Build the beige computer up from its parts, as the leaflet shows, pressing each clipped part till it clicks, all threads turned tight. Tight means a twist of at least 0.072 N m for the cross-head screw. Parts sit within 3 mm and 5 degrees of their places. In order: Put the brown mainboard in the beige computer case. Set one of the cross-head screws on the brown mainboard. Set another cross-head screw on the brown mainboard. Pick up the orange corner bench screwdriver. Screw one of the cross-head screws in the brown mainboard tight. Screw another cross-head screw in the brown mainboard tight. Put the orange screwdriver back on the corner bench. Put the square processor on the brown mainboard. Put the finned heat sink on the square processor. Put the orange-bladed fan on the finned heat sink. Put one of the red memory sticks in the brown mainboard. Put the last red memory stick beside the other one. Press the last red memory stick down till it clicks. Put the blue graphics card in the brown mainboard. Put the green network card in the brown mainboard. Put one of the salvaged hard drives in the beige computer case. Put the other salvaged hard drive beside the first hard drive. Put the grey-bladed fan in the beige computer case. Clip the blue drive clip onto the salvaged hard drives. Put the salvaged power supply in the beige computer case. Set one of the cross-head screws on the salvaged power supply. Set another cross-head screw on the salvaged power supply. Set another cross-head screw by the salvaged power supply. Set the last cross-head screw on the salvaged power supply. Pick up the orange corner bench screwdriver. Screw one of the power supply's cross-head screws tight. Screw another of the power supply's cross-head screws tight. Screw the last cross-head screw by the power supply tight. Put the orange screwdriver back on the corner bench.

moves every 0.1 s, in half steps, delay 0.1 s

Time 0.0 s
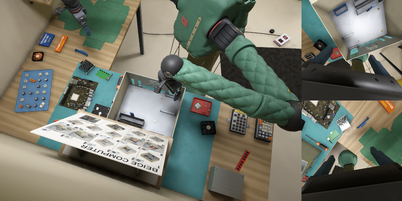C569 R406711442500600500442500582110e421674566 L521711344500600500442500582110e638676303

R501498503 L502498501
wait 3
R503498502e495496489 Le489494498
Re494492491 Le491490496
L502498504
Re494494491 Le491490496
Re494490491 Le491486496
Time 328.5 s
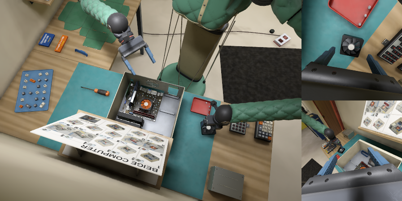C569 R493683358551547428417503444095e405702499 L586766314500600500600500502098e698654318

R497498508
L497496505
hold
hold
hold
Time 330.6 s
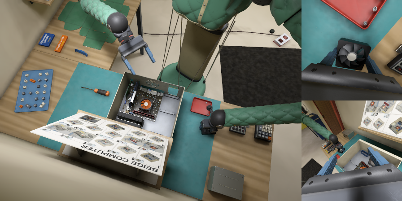C569 R493683359551547428417503444095e405702499 L585784314500600500600500501079e692661315

L501496503500500500490
hold
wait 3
R494510498496498502500 L497468505500498500500
R486520493492496502500 L490438508502492501500
R481524489491496503500 L463414516507474504500
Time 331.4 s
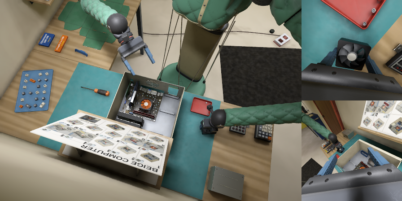C569 R492685358551547428418501443095e405702500 L585780314500600501600500502079e693660315

R480524491491496503500 L435406528513454509500
R482524490491496503500 L418400536517444511500
R481524489492496502500 L418406536517442511500
R482524490492494502500 L413404535518440512500e473494479
R482524490491494503500 L413404535518438512500
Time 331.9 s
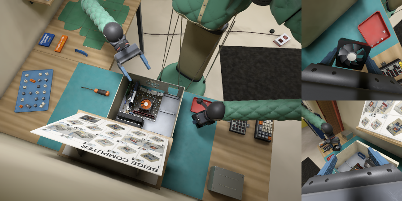C569 R487692354553542426421494439095e406703504 L567756321489599510589505546079e692657314

R482522490491496503500 L409410535519438511500
R482524490491496503500 L403418533522438510500
R482524490491496503500 L393430526525436510500
R482524490492496502500 L383442522530434509500
R482524490492496502500 L374454518534434506500e414534463
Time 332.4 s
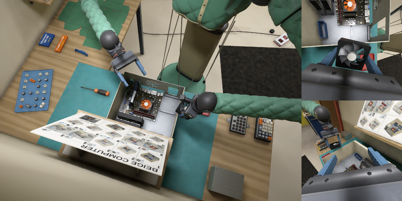C569 R483699351555537425424487437095e406704507 L541735329472594518549498587079e682659308

R482524490491494503500 L373462516536434507500e406536468
R482524490491494503500 L369464515538434504500e405540469
R482522490491496503500 L373466516541436504500e405544477
R482522490491496503500 L372464515544438503500
R484522492491496503500 L376466515545442501500
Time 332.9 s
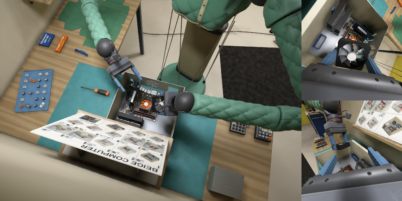C569 R478706347558533425427480435095e408706508 L507726332455585528494466594079e659668300

R487522491492496502500 L385468514543446500500
R488518492493496503500 L398472511536452500500
R492512494 L431480506526466501500
R497506498497498501500 L461488505514480500500
L489494502504492501500e482504498
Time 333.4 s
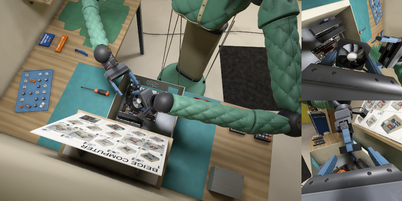C569 R474711345560530426430475433095e410709508 L482720334443575533460439568079e639678298

L501496503
R503496502
hold
hold
hold
R503498499 L502498501
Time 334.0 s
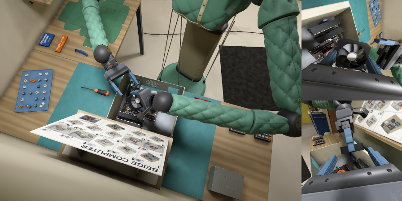C569 R474711345560529426430475433095e410709508 L481719335442575533459439567079e638678298

L503498499
hold
hold
hold
R515502486
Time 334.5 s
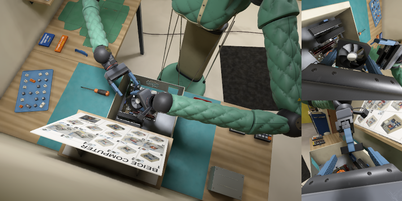C569 R474711345560529426430475433095e410709508 L481719334442575533459439567079e638678298

R525506471500502500500
R528508466 L502498501
R524506472
R522506479
R517504485
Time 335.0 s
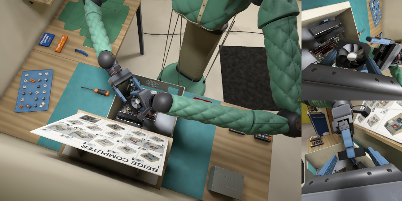C569 R480713338560529425429475434095e412713500 L481720334442575533459439567079e638678298

R510500492
hold
hold
R501498503502500501460
R501498503502500501460
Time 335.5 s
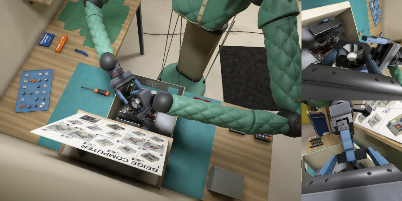C569 R481714336560529425429475434095e413714497 L481720334442575533459439567079e638678298

R501498503500500500460
hold
R502496501500502500460
R502496501500502500490
R502496501500500500490
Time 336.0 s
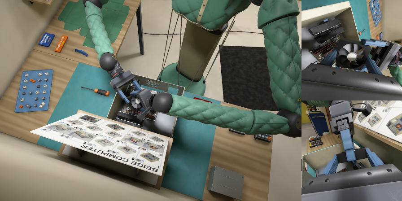C569 R481714336559530425429475434079e413714497 L481720334442575533459439567079e638678298

R501496503499500502490 L501498503502498501500
hold
hold
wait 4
L502498504498500499518
hold
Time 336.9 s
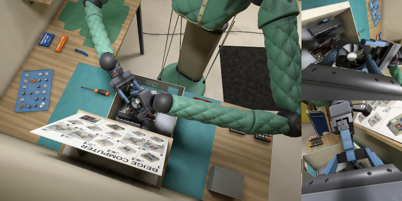C569 R481714336559530425429475434079e413714497 L481720334442574533459438567079e638678298

hold
R503498502
L503494499
L517476492
L533454484
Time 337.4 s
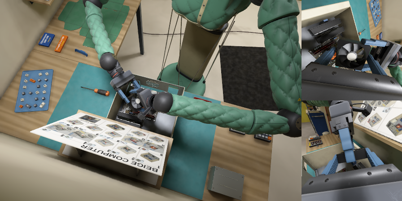C569 R481714336559530425429474434079e413714497 L481719334442575533459439567097e638678298

L543444479
L541446482
L525466488
hold
hold
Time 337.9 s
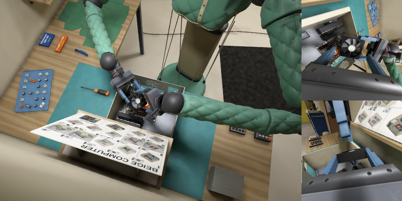C569 R481714336559530425429474434079e413714497 L490708329442574532459439568097e647671298

hold
L501498503
hold
L504496505
hold
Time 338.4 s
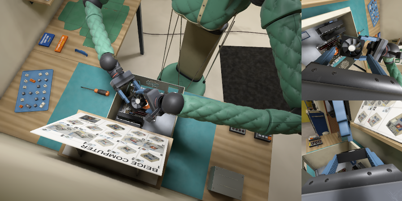C569 R481714336559530425429474434079e413714497 L490708329442575533459439567097e647671298

R501496503 L502496504
hold
hold
hold
B496499500
B484495500
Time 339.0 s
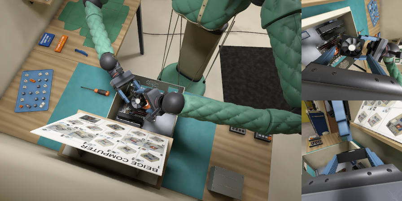C569 R481714336559530425429474434079e413714497 L490708329442575533459438567097e648671298

B469490499
R504490515498500499500 B459486499
B455485499
B457487498
B470491499
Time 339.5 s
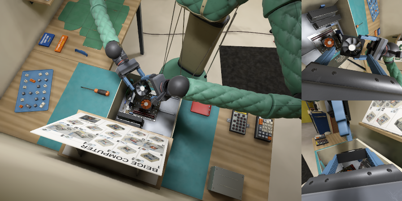C569 R487713356559529425429474434079e418714515 L497707349442575533459439568097e653671313

B487495500
hold
hold
hold
L509486518499500502500
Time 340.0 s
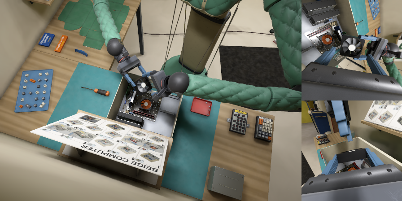C569 R488716357559530425429476434079e422715520 L496710351442575533459438567097e654672321

hold
hold
hold
hold
R497502493
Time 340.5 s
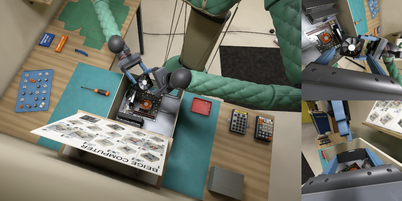C569 R489714361559529425429474434079e421714522 L498708354442574533459438568097e655671321

hold
R508506484510508500500e516520472 L522486503493502493500
R519522457527520499500e538542434 L554470503485508480500
R527534431540530498500e548548400 L576460498479512471500
R527544414546538500500e554542374 L588454495475512466500
